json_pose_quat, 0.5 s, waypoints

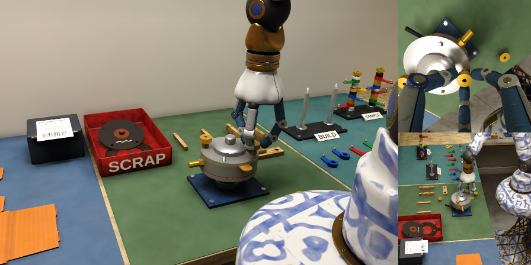R 392 -70 121, 0 0 -100, -100 -7 0, 24, tips 0 -21 146, 17 10 146, -17 10 146. Base. Camera -65 379 429, 75 -52 -42, -56 -83 3
{"arm": {"position": [0.392, -0.070, 0.121], "rotation": [0.001, 0.732, -0.681, 0.001], "gripper": 0.024, "thumb": [0.000, -0.021, 0.146], "index": [0.017, 0.010, 0.146], "middle": [-0.017, 0.010, 0.146]}, "base": [0.000, 0.000, 0.000]}

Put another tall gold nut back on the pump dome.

{"arm": {"position": [0.392, -0.069, 0.120], "rotation": [-0.001, 0.679, -0.734, 0.000], "gripper": 0.004, "thumb": [0.000, -0.008, 0.141], "index": [0.001, 0.001, 0.138], "middle": [-0.001, 0.001, 0.137]}}
